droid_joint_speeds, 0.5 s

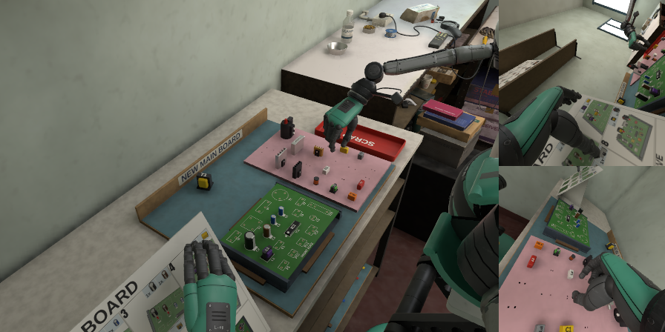R joints 76 75 -89 100 120 -48 -65, 456 -264 96, 3 7 -100, 32 94 8, 16, tips 15 25 124, 16 68 126, 7 44 74, -10 40 66, -21 39 59. L joints 107 119 -123 117 2 41 42, 396 362 220, 74 -33 -59, -27 65 -71, 96, tips 15 12 123, 21 -106 124, 4 -106 125, -13 -107 122, -28 -104 102. Torso joints 275. Base. Camera 106 604 765, 48 -61 -63, -80 -60 -3

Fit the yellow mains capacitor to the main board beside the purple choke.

[-0.04, -0.18, -0.01, -0.67, 0.31, -0.56, -0.86, 0.84, 0.000, 0.000, 0.000, 0.000, 0.000, 0.000, 0.000, 0.000, 0.000, 0.000, 0.000, 0.000, 0.000, 0.000, 0.000, 0.00, 0.00, 0.00, 0.00, 0.00, 0.00, 0.00, 0.00, 0.000, 0.000, 0.000, 0.000, 0.000, 0.000, 0.000, 0.000, 0.000, 0.000, 0.000, 0.000, 0.000, 0.000, 0.000, 0.001, 0.000, 0.000, 0.000]
